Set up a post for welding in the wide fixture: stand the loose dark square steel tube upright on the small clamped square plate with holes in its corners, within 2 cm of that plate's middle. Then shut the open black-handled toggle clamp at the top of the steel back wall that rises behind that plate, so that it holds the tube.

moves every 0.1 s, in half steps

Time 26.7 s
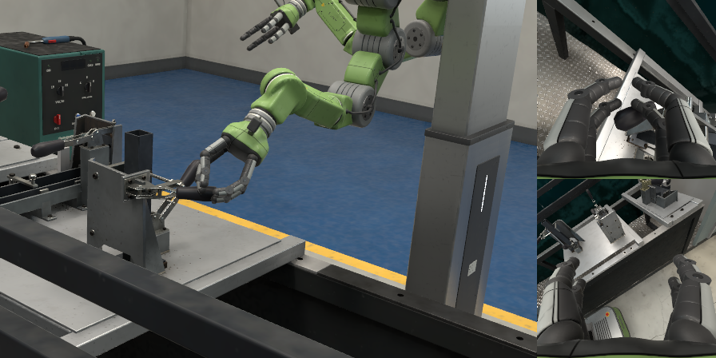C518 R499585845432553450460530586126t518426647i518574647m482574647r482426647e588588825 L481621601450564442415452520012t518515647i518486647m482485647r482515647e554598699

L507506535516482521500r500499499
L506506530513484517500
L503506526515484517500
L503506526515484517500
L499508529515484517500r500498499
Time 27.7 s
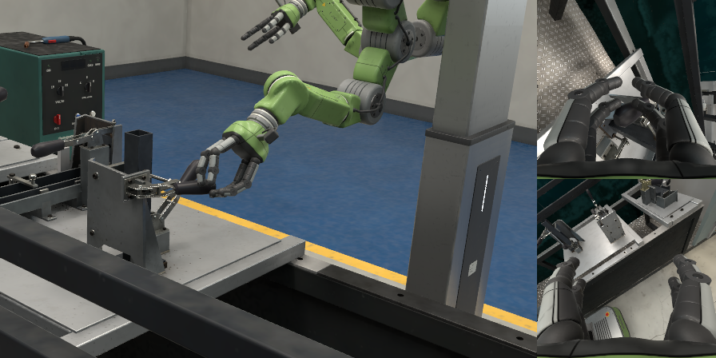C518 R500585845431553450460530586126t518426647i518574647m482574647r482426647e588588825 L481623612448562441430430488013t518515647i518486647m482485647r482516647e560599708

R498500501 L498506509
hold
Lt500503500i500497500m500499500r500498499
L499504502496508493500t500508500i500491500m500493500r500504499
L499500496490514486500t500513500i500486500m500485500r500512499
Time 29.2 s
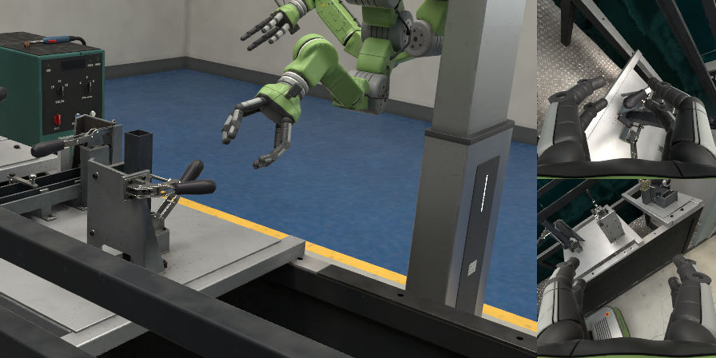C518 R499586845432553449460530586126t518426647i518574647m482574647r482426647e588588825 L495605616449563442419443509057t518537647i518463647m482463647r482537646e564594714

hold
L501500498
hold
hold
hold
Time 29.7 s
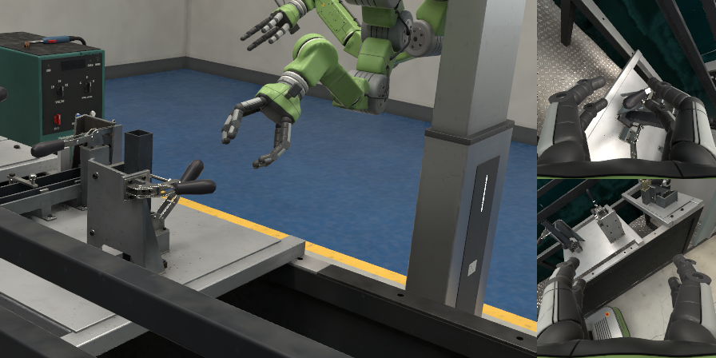C518 R499585845432553450460530586126t518426647i518574647m482574647r482426647e588588825 L495605616449563442419443509057t518537647i518463647m482463647r482537646e564594714

hold
hold
hold
hold
hold
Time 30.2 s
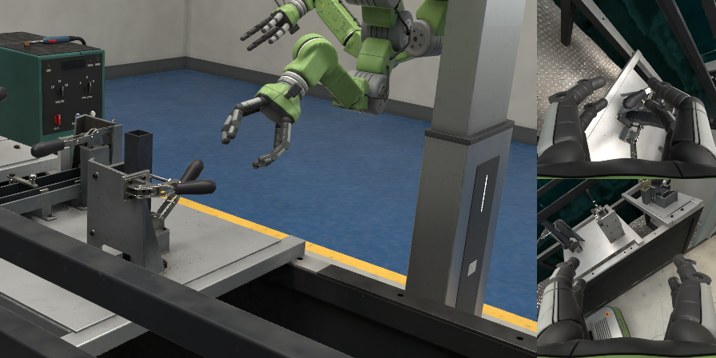C518 R499585845432553450460530586126t518426647i518574647m482574647r482426647e588588825 L495605616449563442419443509057t518537647i518463647m482463647r482537646e564594714

hold
hold
hold
hold
hold
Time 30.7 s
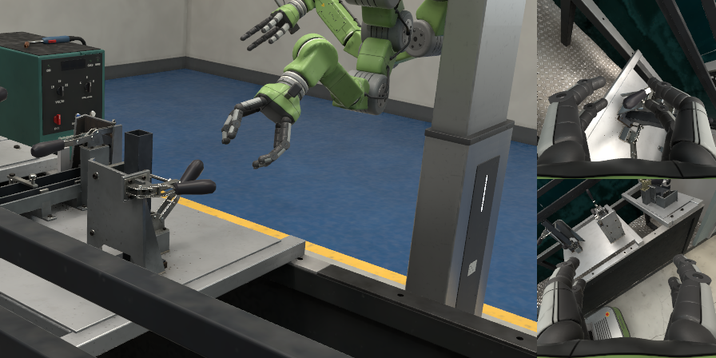C518 R499585845432553450460530586126t518426647i518574647m482574647r482426647e588588825 L495605616449563442419443509057t518537647i518463647m482463647r482537646e564594714

done
